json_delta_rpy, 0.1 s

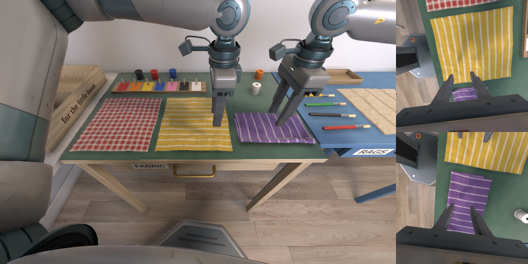R 497 -199 877, 0 -1 -100, 99 13 -1, 51. L 472 -7 878, 0 -1 -100, 99 13 0, 51. Base. Camera 132 9 1193, 64 8 -76, 12 -99 0

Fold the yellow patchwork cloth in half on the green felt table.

{"right": {"position": {"x": 4.1, "y": 21.3, "z": -0.5}, "grip": 0.42}, "left": {"position": {"x": 4.6, "y": 20.9, "z": -0.1}, "grip": 0.42}}
